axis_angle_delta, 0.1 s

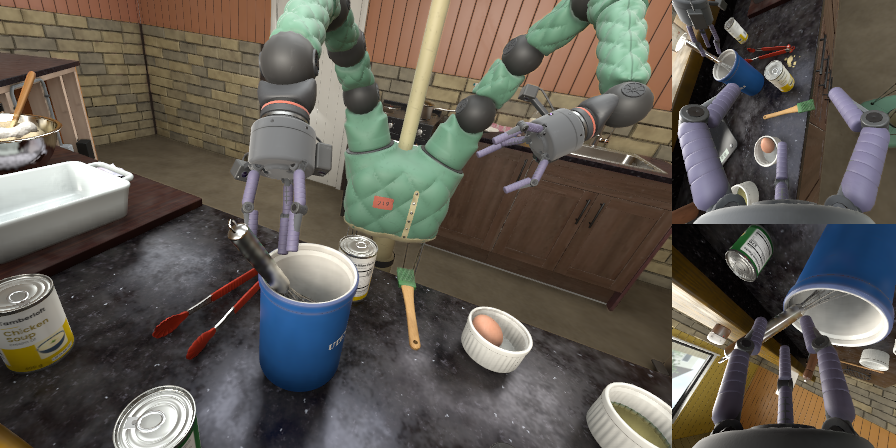R 817 -203 216, 62 16 -77, -78 11 -61, 45. L 507 114 279, 21 -82 -53, -98 -20 -7, 102. Camera 1132 -109 433, -87 -7 -49, -15 98 13

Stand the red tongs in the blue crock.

right position: -2.3 -0.6 2.4; rotation: -0.71 -0.05 0.70 0.4
left position: 0.0 0.0 0.0; rotation: 0.15 -0.99 0.05 0.1
